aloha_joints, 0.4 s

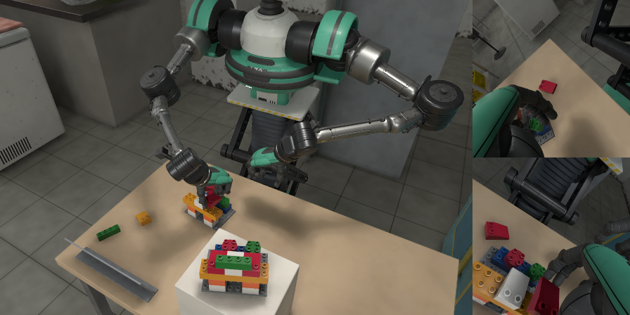R joints 76 5 -78 58 99 -104 -116, 444 23 109, 2 0 -100, -99 17 -2, 44, tips 15 17 124, 24 76 125, 7 76 125, -10 41 59, -22 40 54. L joints 69 71 -80 127 102 -57 -52, 325 134 133, -1 1 -100, 14 99 1, 55, tips 15 -12 124, 23 -81 125, 7 -82 126, -10 -40 66, -22 -39 59. Torso joints 255. Base. Camera 1020 410 812, -68 -37 -63, -47 88 0
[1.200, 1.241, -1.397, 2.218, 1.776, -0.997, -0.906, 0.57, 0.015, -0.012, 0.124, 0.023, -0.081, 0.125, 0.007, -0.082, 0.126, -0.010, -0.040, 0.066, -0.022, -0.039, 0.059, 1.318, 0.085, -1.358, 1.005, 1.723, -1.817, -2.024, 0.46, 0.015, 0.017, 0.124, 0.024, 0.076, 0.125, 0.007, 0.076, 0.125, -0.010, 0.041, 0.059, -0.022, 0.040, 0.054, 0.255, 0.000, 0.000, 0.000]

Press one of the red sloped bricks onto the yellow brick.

[1.200, 1.242, -1.397, 2.218, 1.776, -0.997, -0.906, 0.57, 0.015, -0.012, 0.124, 0.023, -0.081, 0.125, 0.007, -0.082, 0.126, -0.010, -0.041, 0.066, -0.021, -0.039, 0.060, 1.321, 0.068, -1.421, 0.976, 1.748, -1.791, -2.069, 0.30, 0.015, 0.023, 0.123, 0.024, 0.073, 0.125, 0.006, 0.073, 0.124, -0.010, 0.041, 0.059, -0.022, 0.041, 0.054, 0.254, 0.000, 0.000, 0.000]
